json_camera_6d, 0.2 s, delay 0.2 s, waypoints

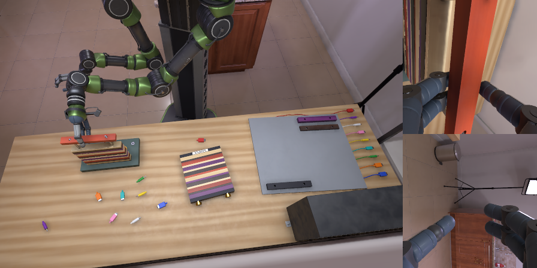R -765 -259 1226, -90 44 6, -24 -37 -90, 34, tips 0 -26 146, 12 25 146, -12 25 146. L -472 31 900, 2 93 36, 18 35 -92, 18, tips 0 18 145, 12 -17 147, -12 -16 146. Base. Camera 1923, 0 -47 -88
{"right": {"position": [-0.765, -0.259, 1.226], "rotation": [0.369, 0.820, -0.438, -0.244, -0.369, -0.897], "gripper": 0.034, "thumb": [0.000, -0.026, 0.146], "index": [0.012, 0.025, 0.146], "middle": [-0.012, 0.025, 0.146]}, "left": {"position": [-0.472, 0.031, 0.900], "rotation": [0.983, -0.086, 0.164, 0.184, 0.355, -0.917], "gripper": 0.018, "thumb": [0.000, 0.018, 0.145], "index": [0.012, -0.017, 0.147], "middle": [-0.012, -0.016, 0.146]}, "base": [0.000, 0.000, 0.000]}

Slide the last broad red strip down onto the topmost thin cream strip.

{"right": {"position": [-0.765, -0.259, 1.225], "rotation": [0.369, 0.820, -0.438, -0.243, -0.370, -0.897], "gripper": 0.034, "thumb": [0.000, -0.026, 0.145], "index": [0.012, 0.024, 0.146], "middle": [-0.012, 0.024, 0.146]}, "left": {"position": [-0.468, 0.032, 0.905], "rotation": [0.989, -0.091, 0.117, 0.142, 0.347, -0.927], "gripper": 0.017, "thumb": [0.000, 0.018, 0.145], "index": [0.012, -0.017, 0.147], "middle": [-0.012, -0.017, 0.146]}, "base": [0.000, 0.000, 0.000]}
